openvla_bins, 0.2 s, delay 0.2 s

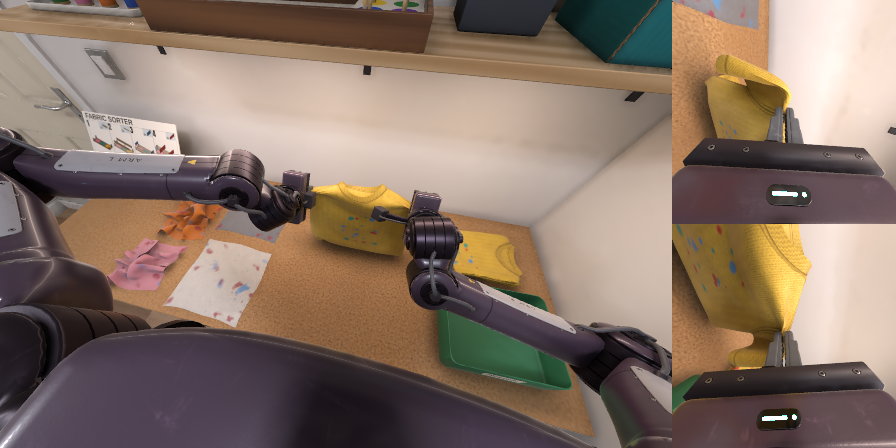R 195 -38 556, 20 -29 93, 14 -93 -33, 3. L -74 -89 594, 19 -30 93, 14 -93 -33, 3. Base. Camera 712, 0 -59 -81

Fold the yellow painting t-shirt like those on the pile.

125 146 132 120 126 129 6 125 146 132 120 126 129 6 128 128 128
